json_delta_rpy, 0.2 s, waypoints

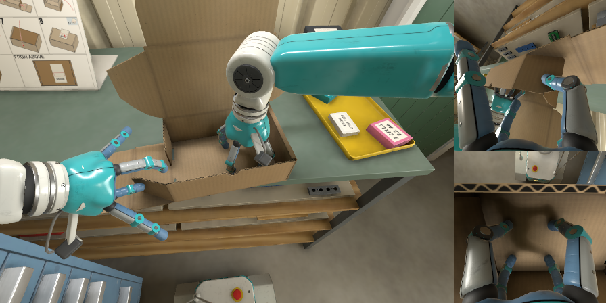R 413 -71 16, 1 2 -100, 62 78 2, 75, tips 0 -45 123, 44 0 123, 0 44 123, -44 0 123. L 333 107 80, 41 -59 -70, -8 74 -67, 52, tips 0 33 123, 96 0 109, 0 -33 123, -96 0 109. Base. Head -6 54. Camera 147 -7 393, 59 -6 -81, -10 -99 0

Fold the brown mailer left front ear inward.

{"right": {"position": {"x": -0.9, "y": -0.8, "z": -5.9}, "rotation": {"roll": 0.7, "pitch": 0.0, "yaw": 0.2}, "grip": 0.61, "thumb": {"thumb_x": 0.0, "thumb_y": -0.3, "thumb_z": 0.2}, "index": {"index_x": 0.3, "index_y": 0.0, "index_z": 0.0}, "middle": {"middle_x": 0.0, "middle_y": 0.3, "middle_z": 0.0}, "ring": {"ring_x": -2.0, "ring_y": 0.0, "ring_z": 1.0}}, "left": {"position": {"x": 19.9, "y": -11.3, "z": 1.7}, "rotation": {"roll": 0.2, "pitch": 0.4, "yaw": -0.3}, "thumb": {"thumb_x": 0.0, "thumb_y": -0.1, "thumb_z": 0.2}, "index": {"index_x": 0.7, "index_y": 0.0, "index_z": -0.4}, "middle": {"middle_x": 0.0, "middle_y": 0.2, "middle_z": 0.1}, "ring": {"ring_x": 0.1, "ring_y": 0.0, "ring_z": -0.5}}, "base": {"forward": 0.1, "left": 0.0, "turn_left": 0.0}, "head": {"pan": -0.3, "tilt": -1.0}}
